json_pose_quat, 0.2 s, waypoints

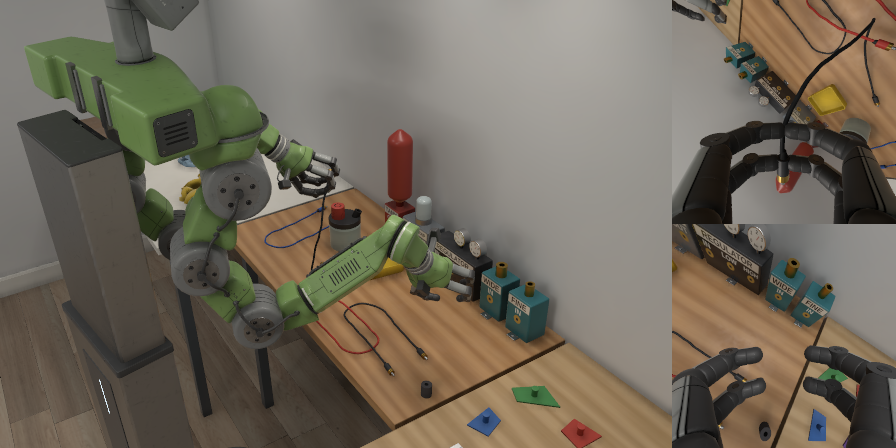R 496 -334 188, 62 -4 -79, 32 -90 29, 40, tips 18 -28 131, 18 28 131, -18 28 131, -18 -28 131. L 450 12 336, 64 -32 -70, -27 76 -59, 0, tips 19 7 130, 18 -6 130, -18 -11 129, -18 11 128. Base. Camera -417 -1100 1061, 53 68 -51, 77 -64 -5
{"right": {"position": [0.496, -0.334, 0.188], "rotation": [0.090, 0.923, 0.202, 0.315], "gripper": 0.040, "thumb": [0.018, -0.028, 0.131], "index": [0.018, 0.028, 0.131], "middle": [-0.018, 0.028, 0.131], "ring": [-0.018, -0.028, 0.131]}, "left": {"position": [0.450, 0.012, 0.336], "rotation": [0.293, -0.233, 0.892, -0.254], "gripper": 0.000, "thumb": [0.019, 0.007, 0.130], "index": [0.018, -0.006, 0.130], "middle": [-0.018, -0.011, 0.129], "ring": [-0.018, 0.011, 0.128]}, "base": [0.000, 0.000, 0.000]}

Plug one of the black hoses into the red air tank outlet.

{"right": {"position": [0.496, -0.334, 0.189], "ring": [-0.018, -0.028, 0.130]}, "left": {"position": [0.452, -0.003, 0.368], "rotation": [0.333, -0.125, 0.903, -0.240], "thumb": [0.018, -0.014, 0.111], "index": [0.018, 0.026, 0.100], "middle": [-0.018, 0.019, 0.105], "ring": [-0.018, -0.019, 0.104]}}
